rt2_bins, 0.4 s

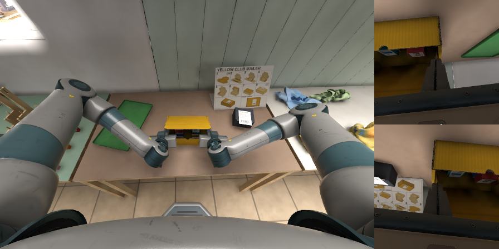R 546 -119 938, 82 0 -57, 4 100 5, 2. L 546 114 936, 82 0 -57, -3 100 -5, 2. Base. Head 0 53. Camera 131 -1 1546, 60 0 -80, 0 -100 0

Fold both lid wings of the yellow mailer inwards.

0 132 128 143 125 156 131 255 133 130 142 131 157 127 254 128 128 128 128 128
